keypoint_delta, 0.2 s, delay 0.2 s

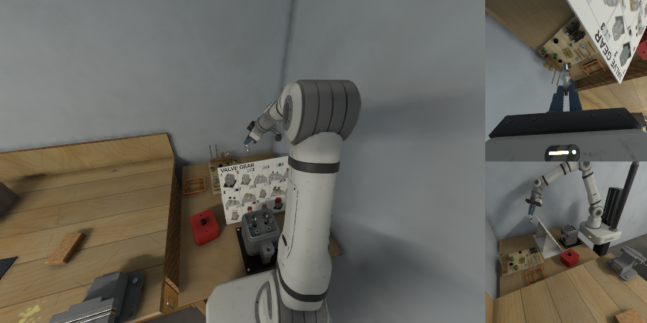R 23 433 678, -46 81 37, -38 19 -90, 10. Base. Camera 785, 0 64 77, 100 0 0

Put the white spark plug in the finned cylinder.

R526482398476502464489497479 B500500500
